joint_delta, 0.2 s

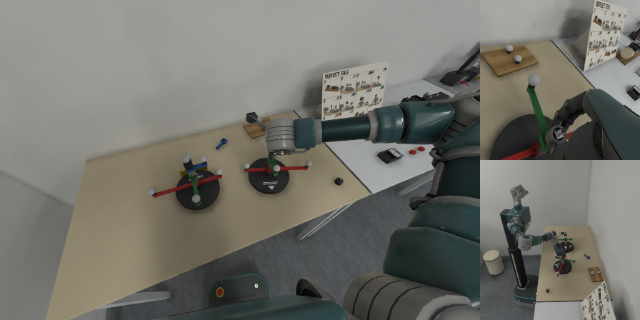R joints 104 53 -119 124 -128 83 -49, 503 -194 160, 12 14 -98, 66 -75 -3, 18, tips 15 31 124, 24 63 125, 7 64 126, -10 43 56, -22 41 51. Torso joints 795. Base. Head -8 52. Camera 128 -15 630, 61 -8 -79, -14 -99 0

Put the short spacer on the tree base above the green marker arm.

R493499497500491497506485t501513496i499492498m500494498r500499500l500500500 B500500500 E500500
